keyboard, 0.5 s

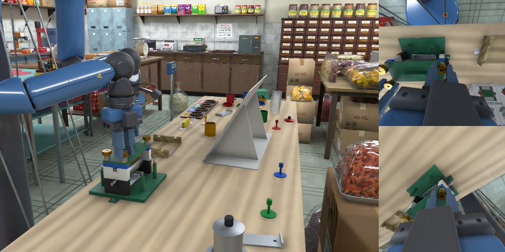R -171 314 833, 0 100 0, -71 0 -70, 23. L -179 314 991, 0 100 0, 48 0 88, 23. Base. Camera 1273, 0 28 96, 100 -1 0

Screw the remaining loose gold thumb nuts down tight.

R> z15 L> z15
